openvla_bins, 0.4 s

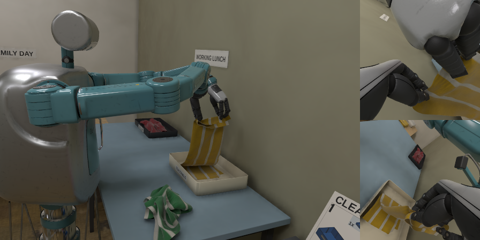R 77 -11 1165, 19 94 27, -15 -24 96, 0, tips 15 37 124, 22 50 125, 4 51 125. L 180 -17 1207, 22 89 40, -53 -23 81, 0, tips 16 -36 125, 22 -50 125, 4 -50 125. Base. Camera 551, 5 -97 -24

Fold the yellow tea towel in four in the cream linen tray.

131 89 117 129 130 119 0 128 128 128 128 128 128 128 128 128 132 90 117 134 133 120 0 128 128 128 128 128 128 128 128 128 128 128 128
